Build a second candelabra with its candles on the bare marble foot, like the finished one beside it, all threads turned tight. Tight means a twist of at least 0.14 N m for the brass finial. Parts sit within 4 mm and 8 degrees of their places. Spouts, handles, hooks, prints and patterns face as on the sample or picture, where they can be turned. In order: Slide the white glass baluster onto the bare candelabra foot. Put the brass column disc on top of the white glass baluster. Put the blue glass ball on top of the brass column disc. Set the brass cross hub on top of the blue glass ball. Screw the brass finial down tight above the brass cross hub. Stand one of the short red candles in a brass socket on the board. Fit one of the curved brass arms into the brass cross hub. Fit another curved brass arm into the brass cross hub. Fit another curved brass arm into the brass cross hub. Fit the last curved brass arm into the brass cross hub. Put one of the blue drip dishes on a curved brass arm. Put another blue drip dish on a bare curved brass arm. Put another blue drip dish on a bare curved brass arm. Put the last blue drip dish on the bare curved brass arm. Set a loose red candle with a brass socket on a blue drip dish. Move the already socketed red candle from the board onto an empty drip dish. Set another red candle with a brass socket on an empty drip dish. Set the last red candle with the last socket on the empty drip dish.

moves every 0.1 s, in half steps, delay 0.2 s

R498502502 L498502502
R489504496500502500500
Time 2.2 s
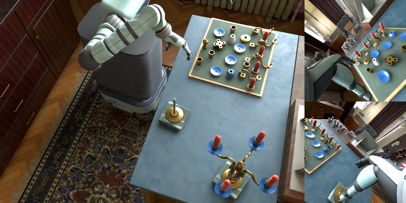C560 R511733441500600500591500458081t513490603i518589604m503590605e425719426 L571759544500600500409500542081t513510603i518411604m503410605e558738626

R474508487500506500500
R454516474500514500500
R432522460500520500500
R419526451500522500500
R414530446500524500500e437552509
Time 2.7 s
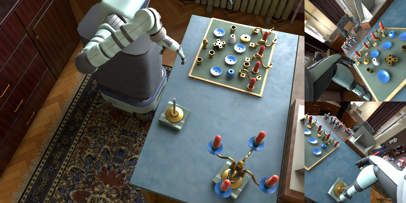C560 R501736435500600501586500449081t513490603i518589604m503590605e418727425 L571759544500600500409500542081t513510603i518411604m503410605e558738626

R412534444500526502500e425536523
R410534446500526502500e416520540
R413534450500526502500e418514549
R419536453498524502500e430512551
R437536463498518502500e448510542
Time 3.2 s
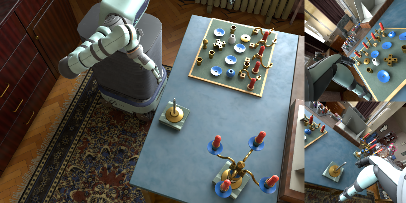C560 R478745420501600501572500430081t513490603i518589604m503590605e395738434 L571759544500600500409500542081t513510603i518411604m503410605e558738626

R461534477500512502500
R481526491 L500502502
R492512497
hold
hold
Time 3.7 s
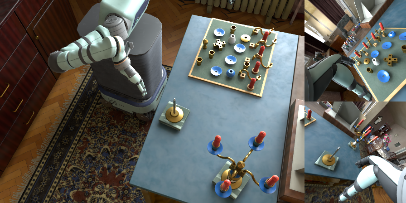C560 R468752414500600500565500424081t513490603i518589604m503590605e386741441 L571759544500600500409500542081t513510603i518411604m503410605e558738626

hold
hold
hold
R499502504
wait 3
R495496503e499482504 L497496504
R495484503498500498500e489448518 L495482503e489468504
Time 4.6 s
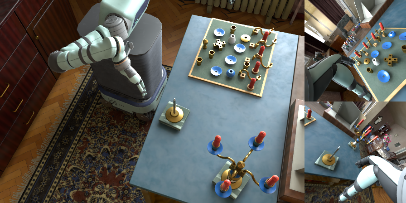C560 R468752414500600500565500424081t513490603i518589604m503590605e386741441 L571759544500600500409500542081t513510603i518411604m503410605e558738626

R495470505e483416526 L495468503498500498500e481444507
R493458505e485398526 L495456505e479436506
R493452503e490396523 L495452505e479436502
R498452502e495406515 L498452502e482440501
R502458502e499420508 L500460500e484446499
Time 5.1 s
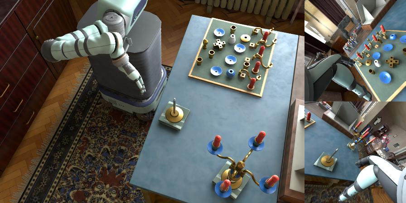C560 R467744415501600500565499424081t513490603i518589604m503590605e381720448 L570750545501600500409501542081t513510603i518411604m503410605e553724628

R502464502e499430504 L500464500e486452500
R500464502e497434504 L500464502e486452500
R498462502e500436502 L498462502e486452500
R498464502e500440500 L498466502e488454500
R500466502e500440500 L500468502e488456500
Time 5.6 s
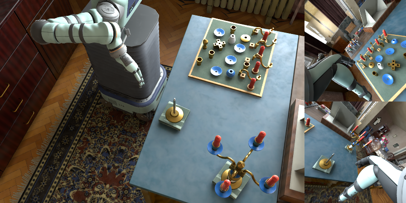C560 R467731415501600500565499424081t513490603i518589604m503590605e380700451 L570738544501600500409501542081t513510603i518411604m503410605e549710628

R500466502e502440500 L502468502e488456500
R500466500e502442500 L502466502e488454498
R500466502e504444499 L500466502e488456498
R500466502e504442501 L500466502e490456498
R500466500e506440501 L500468502500500500500e490456498
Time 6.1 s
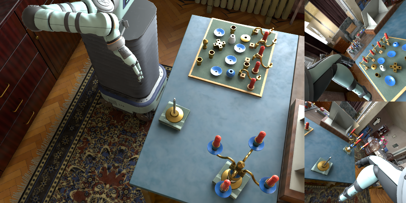C560 R467721415501600500565499424081t513490603i518589604m503590605e380684451 L570728544500600500409501542081t513510603i518411604m503410605e545698628

R500474500500500500500e506440501 L500476502e490458496
R502488502e508452501 L500490500e494470497
R502498502500500500500e508474503 L502500500500500500500
L502504502
hold
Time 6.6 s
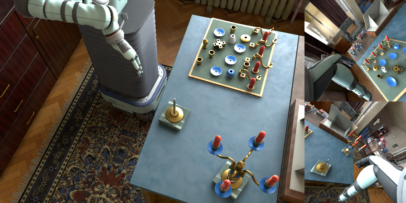C560 R468714414500600500565500424081t513490603i518589604m503590605e381671452 L571722544500600500409500542081t513510603i518411604m503410605e544690628

hold
L495498503500500500500
L495498503 B501499498
R497500504 B505494489
B511486475
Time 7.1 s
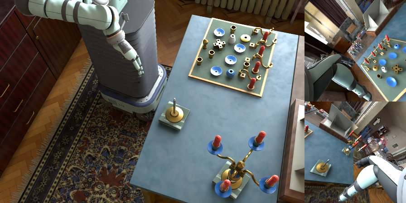C560 R468715414500600500565500424081t513490603i518589604m503590605e381671453 L571722544500600500409500542081t513510603i518411604m503410605e544690628

B517478461
B522471450
B526465440
B528460433
B530458429
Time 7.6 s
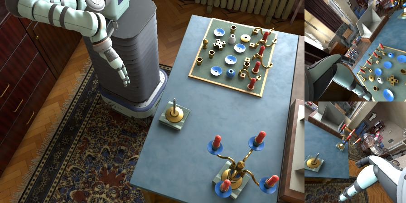C560 R451714398500600500554500416081t513490603i518589604m503590605e368671446 L571722513500600500416500554081t513510603i518411604m503410605e556690593

B530459428
B528460431
B526463437
B523468445
B519475456
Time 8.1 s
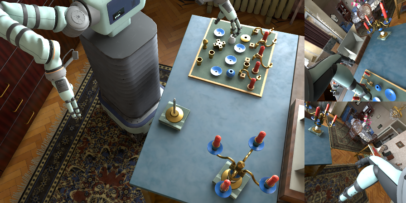C560 R411715371500600500530500404081t513490603i518589604m503590605e343671441 L556722450500600501433499574081t513510603i518411604m503410605e564690533

B514483469
B507491484
hold
hold
hold
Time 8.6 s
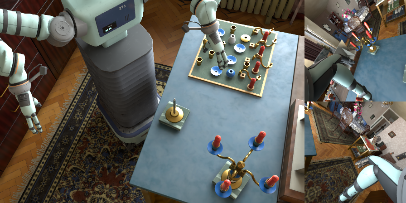C560 R390715363501600500517500402081t513490603i518589604m503590605e334671441 L544722423500600501443499582081t513510603i518411604m503410605e563690511

hold
hold
hold
hold
hold
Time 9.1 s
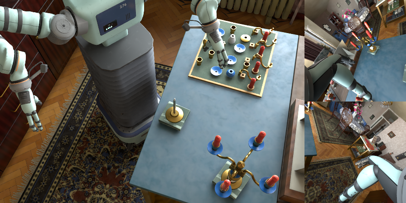C560 R390715363500600500518500402081t513490603i518589604m503590605e334671440 L544722424500600500443500582081t513510603i518411604m503410605e563690510

hold
hold
hold
Li501500500
Lm501500500
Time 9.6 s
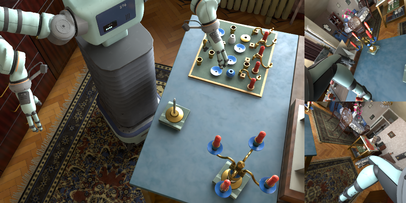C560 R390714364500600500518500402081t513490603i518589604m503590605e334671441 L544722424500600500443500582081t513510603i518411604m503410605e563690511

Li502500500
Lm502500500
hold
hold
hold
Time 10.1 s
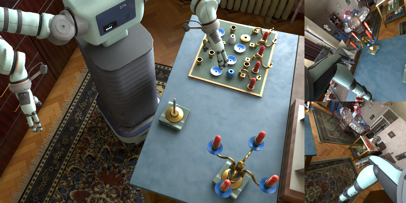C560 R390715364500600500518500402081t513490603i518589604m503590605e334671441 L544722424500600500443500582081t513510603i520411604m505410605e563690511

hold
Le501508494
Re500500498 Le504534487
Le506552479
Le504562474
L500502502e501558474
L500504502t500499500i500504501m500502500e499558473
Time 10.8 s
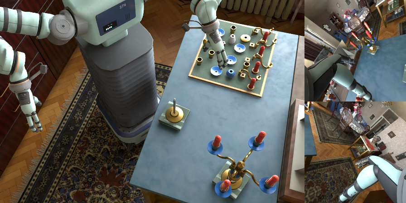C560 R390714364500600500518500402081t513490603i518589604m503590605e334671441 L544722424500600500443500582081t513510603i520411604m506410605e564701507

L506508513500498500500t500493501i500510501m500507500e500544490
L516520525498494502500t500488501i500514501m500512500e505524517
L531532544495490503500t500487501i500511500m500512500e511514551
L542544560495486507500t500494500i500504500m500506500e515522576
L548550571495484507500t500495500i500502500m500505500e511528587
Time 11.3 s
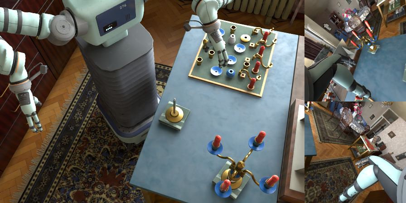C560 R390715363500600500518500402081t513490603i518589604m503590605e334671441 L547725427499600499440500580068t513502604i520423606m506419605e566712510

L552554574495482507500t500493500i500503500e505522596
L554556576493480507500t500498500i501500500m500501500e498514605
L549558578493482507500i501500500m500501500e490508606
L547556577495482507500i500499500m500501500e483500607
L545556579493482507500e474490601
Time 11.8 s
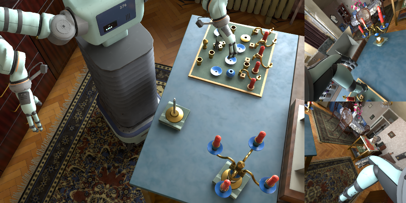C560 R390714364500600500518500402081t513490603i518589604m503590605e334671441 L560739447492599492428500569055t513494605i520427606m505425605e566719539

L545558581493480507500e468480602
L542558583493480507500e463472595
Re500500498 L538558582493482505500e459484586
L535558581493484505500e456516576
L534556587493482505500e448552578
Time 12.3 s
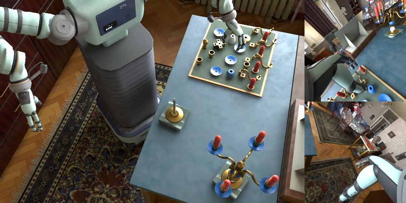C560 R390715364500600500518500402081t513490603i518589604m503590605e334672440 L573754468488598482417500556056t513495605i520426606m505426605e557716566

L531560591493480505500e441570573
L529558590493480505500
L525558592493482503500
L521558591493482503500
L519556591491482503500
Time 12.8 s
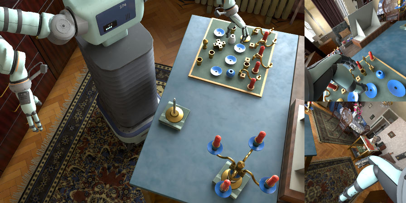C560 R390714364500600500518500402081t513490603i518589604m503590605e334671440 L582768491487595472409500541056t513495605i520426606m505426605e539732585

L517556590491482503500
L515558588493482503500
L514560584491482503500
L515560576491484503500
L511552553496488501500
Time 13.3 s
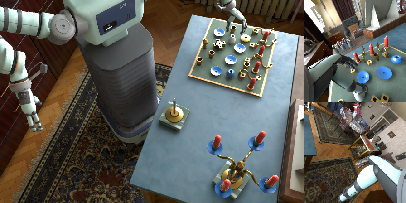C560 R390714364500600500518500402081t513490603i518589604m503590605e334671440 L587783515490592462403500525056t513495605i520426606m505426605e519743595

L504542525498494500500
L501526508
L500512502500498500500
hold
hold
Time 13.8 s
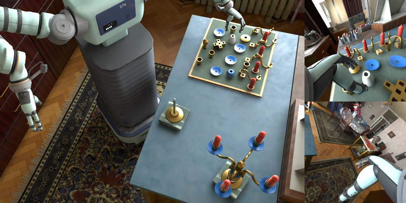C560 R390714364500600500518500402081t513490603i518589604m503590605e334671440 L589794525493591458402500518056t513495605i520426606m505426605e514747596

L497514493
L496528485
L495538481
L496544479
L497536483
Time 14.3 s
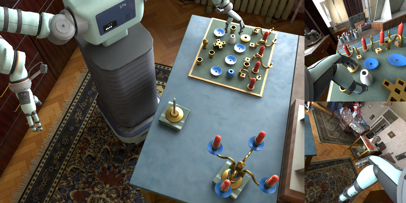C560 R390714364500600500518500402081t513490603i518589604m503590605e334671440 L588798523493591458402500517056t513495605i520426606m505426605e513751593

L498526489
L497514495
hold
hold
hold
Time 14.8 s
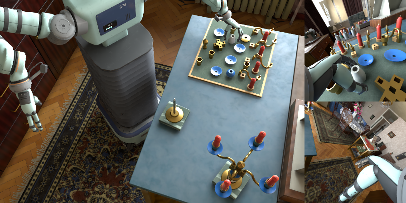C560 R390714364500600500518500402081t513490603i518589604m503590605e334671440 L588805520493591458402500517056t513495605i520426606m505426605e513756591

hold
hold
L500504502
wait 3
Lt500495500i500504500m500505500
hold
Li500504500m500505500
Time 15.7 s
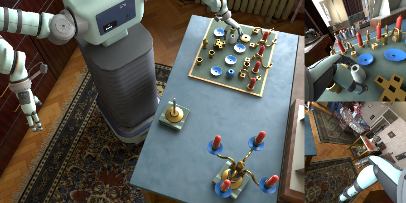C560 R390714364500600500518500402081t513490603i518589604m503590605e334671440 L588805520493591458402500517055t513494605i520427606m505427605e513756591

Lt500496500i500504500m500505500
Lt500496500i500505500m500505500
Lt500496500i500505500m500505500
Lt500496500i500505500m500505500
Lt500496500i500505500m500505500
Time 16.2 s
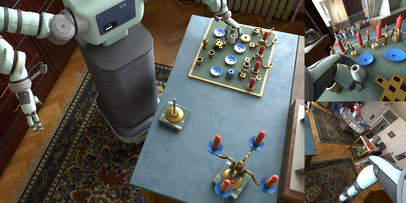C560 R390714364500600500518500402081t513490603i518589604m503590605e334671440 L588805520493591458402500517041t513488605i520434606m505435605e513756591

Lt500496500i500505500m500505500
Lt500501500i500506500m500501500
Li500506500
Lt500495499i500502499m500503499
Lt500487498i499503499m500505498
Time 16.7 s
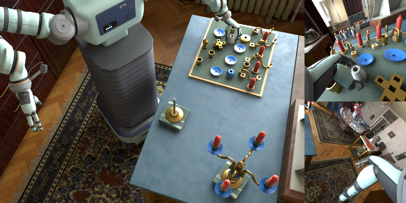C560 R390714364500600500518500402081t513490603i518589604m503590605e334671440 L588805520493591458402500517035t513487605i520440606m505439606e513756591

hold
Lt501488498i499504499m500505499
Lt501488498i500505499m500506499
L500490500
L500472500t501488498
L495458483502502500500m500507498
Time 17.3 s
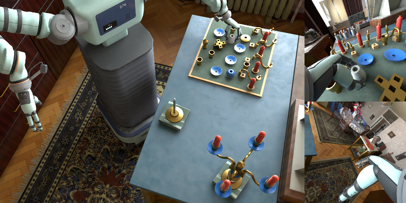C560 R390714364500600500518500402081t513490603i518589604m503590605e334671440 L588804520493591458402500517032t513484604i520440605m505439605e513755591

L486452451500506500500t501487498i499506499
L477454421500510500500t501486497m499508497
L474462404500510500500t502484497i499507498
L471468399500510500500
L471470398500512500500
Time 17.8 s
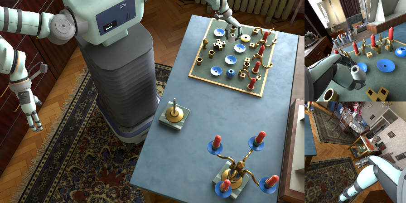C560 R390714364500600500518500402081t513490603i518589604m503590605e334671440 L584793507491591459403500522032t513484604i520440605m505440605e521755587

L469470397498512502500
L469472399498512502500
L465472400500512500500e553516428
L462472402500512500500
L458470403498514500500
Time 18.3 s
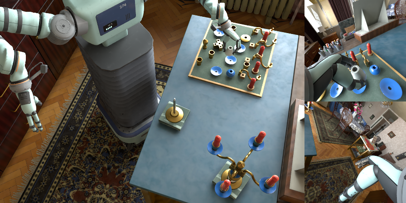C560 R391714364500600500518500402081t513490603i518589604m503590605e334671440 L576785478486591461405500532031t514484604i520441605m505440605e536760571

L451470406498514500500
L447470409498512502500
L442468413500512502500t500484497
L438468416500514500500
L433468421498514500500
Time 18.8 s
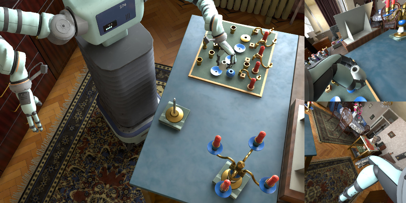C560 R390715364500600500518500402081t513490603i518589604m503590605e334671440 L563776452481591462410499543031t514484604i520441605m505440605e546763547

L428468426498514502500
L421468431500514502500
L415468439500514500500
L412470444498514500500
L410470446498512502500
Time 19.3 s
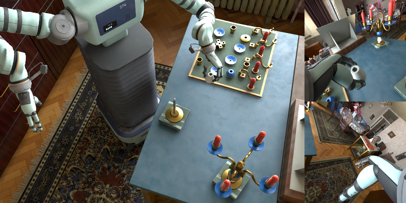C560 R390715364500600500518500402081t513490603i518589604m503590605e334671440 L542767431477591465416499554031t513484604i520441605m505440605e548763521

L408470447500512502500
L409474450500514500500
L413480450500514500500
L428492459498510500500
L452506473498508502500
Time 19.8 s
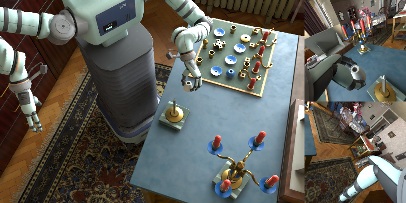C560 R390715364500600500518500402081t513490603i518589604m503590605e334671441 L517759415473591468423500564031t513484604i520441605m505440605e542761497

L474510487
L492506499
L499504504
hold
hold
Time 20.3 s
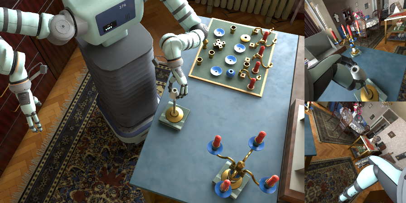C560 R390715364500600500518500402081t513490603i518589604m503590605e334671441 L507760410471591469427500568031t513484604i520441605m505440605e538761492

hold
L502500502
hold
hold
L501502504
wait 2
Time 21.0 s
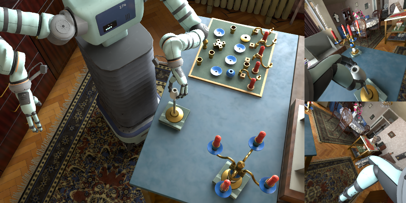C560 R390715364500600500518500402081t513490603i518589604m503590605e334671441 L507760410471591469427499568031t513484604i520441605m505440605e538761492

L502512498501500496500
L503522496503500494500
L502522498503500496500
L502522500500500498500
L502532502
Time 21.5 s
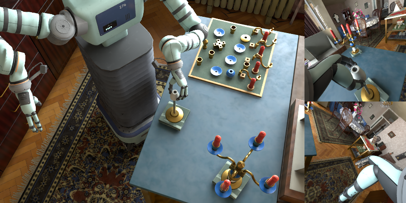C560 R390715364500600500518500402081t513490603i518589604m503590605e334671441 L508763409473592471427500568031t513484604i520441605m505440605e538762493

L499546504
L499560504
L502570502
L502574502t499484497i499507499m501508498
L502574502
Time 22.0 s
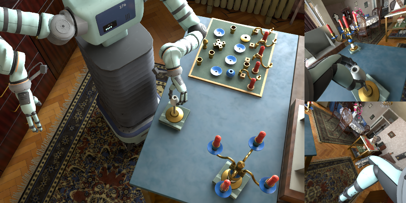C560 R390715364500600500518500402081t513490603i518589604m503590605e334671441 L508777409474592471427501568031t513484605i520441605m505440605e537767498

L502572502
L502566502
L502550502
L501532504t502483496
L501516504e506498501
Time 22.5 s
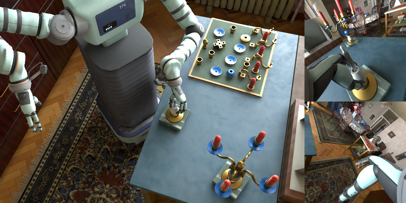C560 R390715364500600500518500402081t513490603i518589604m503590605e334671440 L508795409474592471427501568032t512484605i520441605m506440605e535771504

hold
hold
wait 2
Lt501488498i499505499m499506498
Lt500496500i500502500m500502500
Lt500501500i500499500m500499500
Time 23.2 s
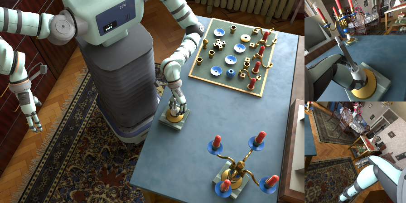C560 R390715364500600500518500402081t513490603i518589604m503590605e334671441 L508797409474592470427501568031t512484604i520441605m506440605e535771505

Lt500501500i500499500
L500502502t500501500i500498500m500498500
Lt500502500i500497500m500497500
Lt500505500i500493500m500494500
Lt500510500i500489500m500489500
Lt500508500i500490500
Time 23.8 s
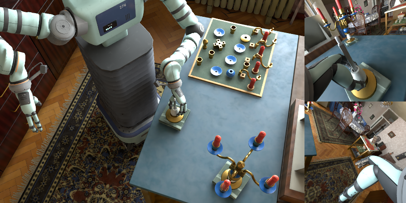C560 R390715364500600500518500402081t513490603i518589604m503590605e334671441 L508797409474592470427501568038t512487605i520437606m506436606e535771504

hold
hold
hold
L502500502
L505490505
L507478509
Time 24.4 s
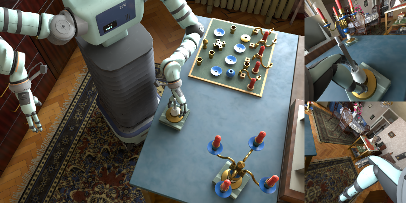C560 R390715364500600500518500402081t513490603i518589604m503590605e334671441 L508797409474592470427501568057t512496605i520426606m506426606e535771504

L510464514
L513456517
L511460516
L508472512
L505486507
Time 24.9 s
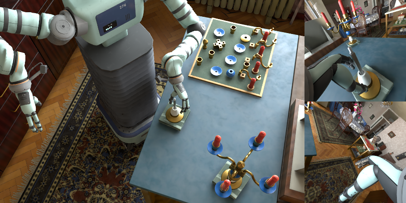C560 R390715364500600500518500402081t513490603i518589604m503590605e334671441 L510788412474592470427501568057t512496605i520426606m506426606e538769506

hold
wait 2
Li499499500m499500499
Lt501503500i498495500m499511496
Lt500509500i495490500m498529483
Lt500513499i494487499m499534468
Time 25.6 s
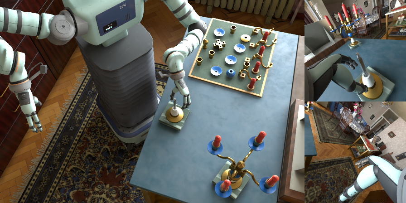C560 R390715364500600500518500402081t513490603i518589604m503590605e334671441 L511785413474592470427501568057t512496605i520426606m505427605e538769506

Lt500512498i494490498m501525465
hold
hold
Lt500501500m500501495
Lm500500496
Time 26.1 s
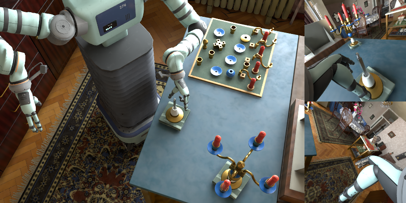C560 R390715364500600500518500402081t513490603i518589604m503590605e334671441 L511785413474592470427501568060t513510603i513411604m505463567e538769506

L508502510t500490501i500505501
L520502524t500491501i500511501e519490520
L535504543t500492501i500508501
L552506562t500494500i500506500
L564506574i500503501
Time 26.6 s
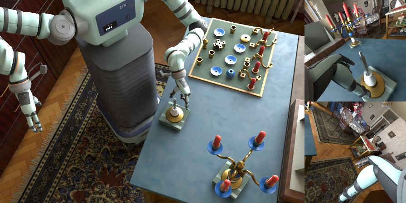C560 R390715363500600500518500402081t513490603i518589604m503590605e334671441 L514785416474592470427501568049t513503604i513419605m505463563e542768511

L569506581500498500500t500490501i500509501m500500498
L571508583t500498500i500503500m500500499e538460598
L571508583t500493500i500507500m500500499e533448599
L571508581502500498500t500503499i500496499m500500501
L571508581t500503500
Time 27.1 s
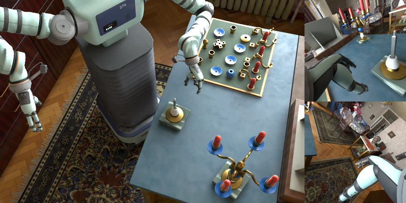C560 R390715364500600500518500402081t513490603i518589604m503590605e334671441 L532787437474592470426501567037t513495605i513427606m505463561e551760539

L571508583502498500500
L571506583i500498500
L571506583t500501500
L571508581
L571508581500498498500
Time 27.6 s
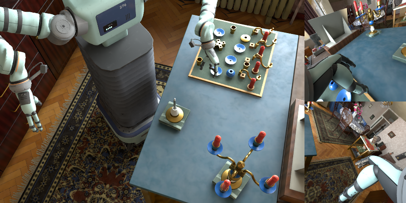C560 R390714364500600500518500402081t513490603i518589604m503590605e334671440 L552788459474592471426500567042t513498605i513423605m505463562e553740564

L571508581
L569508581
L569508583502498500500
L564506576
L556506565
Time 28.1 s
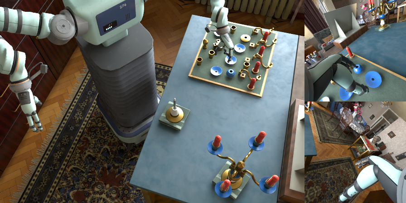C560 R390714364500600500518500402081t513490603i518589604m503590605e334671440 L572790482475592471425500566042t513498605i512423605m505463562e551715575

L551508558
L553506556500498498500
L557504559
L556506563
L559508571
